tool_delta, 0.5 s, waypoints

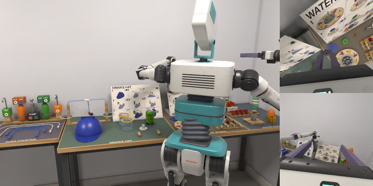R 688 141 1421, -49 7 87, 87 7 49, 128. L 248 468 1817, 0 100 0, 98 0 -21, 25. Base. Camera 693, 0 26 97, 100 1 0

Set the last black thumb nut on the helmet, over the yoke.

R500500500 L509447460500500423476
